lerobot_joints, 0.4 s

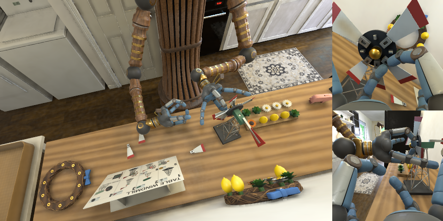R joints 54 33 -61 75 130 -94 46, 643 -150 979, -13 97 21, 70 24 -67, 18, tips 0 -18 163, 146 0 158, 0 19 162, -146 0 157. L joints 32 40 -97 111 -52 -91 -117, 736 31 1028, 97 25 3, 3 -26 97, 7, tips 0 13 163, 138 0 162, 0 -14 163, -139 0 163. Torso joints 334. Base. Camera 1043 -287 1754, -47 2 -88, 20 97 -9
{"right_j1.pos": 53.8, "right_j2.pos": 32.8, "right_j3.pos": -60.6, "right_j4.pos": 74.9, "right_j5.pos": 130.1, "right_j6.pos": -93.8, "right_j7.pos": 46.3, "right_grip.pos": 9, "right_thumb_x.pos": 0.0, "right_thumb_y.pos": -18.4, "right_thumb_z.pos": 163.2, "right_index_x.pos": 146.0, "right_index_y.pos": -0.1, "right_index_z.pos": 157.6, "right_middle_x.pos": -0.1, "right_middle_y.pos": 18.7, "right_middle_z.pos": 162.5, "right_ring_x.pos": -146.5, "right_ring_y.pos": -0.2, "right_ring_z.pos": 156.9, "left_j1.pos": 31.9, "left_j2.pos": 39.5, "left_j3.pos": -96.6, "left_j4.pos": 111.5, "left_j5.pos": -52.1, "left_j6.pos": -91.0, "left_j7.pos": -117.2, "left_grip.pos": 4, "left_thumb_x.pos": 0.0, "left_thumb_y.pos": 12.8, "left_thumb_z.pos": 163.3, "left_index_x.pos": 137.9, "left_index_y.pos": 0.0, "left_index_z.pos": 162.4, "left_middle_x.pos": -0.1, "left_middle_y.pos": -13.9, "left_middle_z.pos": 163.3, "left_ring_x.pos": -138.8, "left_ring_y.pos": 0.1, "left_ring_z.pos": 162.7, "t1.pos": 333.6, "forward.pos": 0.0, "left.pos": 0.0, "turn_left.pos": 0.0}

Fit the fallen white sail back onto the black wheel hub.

{"right_j1.pos": 53.8, "right_j2.pos": 32.8, "right_j3.pos": -60.6, "right_j4.pos": 74.9, "right_j5.pos": 130.1, "right_j6.pos": -93.8, "right_j7.pos": 46.3, "right_grip.pos": 9, "right_thumb_x.pos": 0.0, "right_thumb_y.pos": -18.3, "right_thumb_z.pos": 163.3, "right_index_x.pos": 146.0, "right_index_y.pos": -0.1, "right_index_z.pos": 157.7, "right_middle_x.pos": -0.1, "right_middle_y.pos": 19.0, "right_middle_z.pos": 162.7, "right_ring_x.pos": -146.6, "right_ring_y.pos": -0.2, "right_ring_z.pos": 156.8, "left_j1.pos": 32.7, "left_j2.pos": 43.2, "left_j3.pos": -101.1, "left_j4.pos": 110.5, "left_j5.pos": -51.4, "left_j6.pos": -92.9, "left_j7.pos": -129.6, "left_grip.pos": 0, "left_thumb_x.pos": 0.0, "left_thumb_y.pos": 7.5, "left_thumb_z.pos": 159.5, "left_index_x.pos": 137.9, "left_index_y.pos": 0.0, "left_index_z.pos": 162.3, "left_middle_x.pos": -0.2, "left_middle_y.pos": -5.4, "left_middle_z.pos": 157.5, "left_ring_x.pos": -138.9, "left_ring_y.pos": 0.1, "left_ring_z.pos": 162.7, "t1.pos": 333.6, "forward.pos": 0.0, "left.pos": -0.1, "turn_left.pos": 0.0}
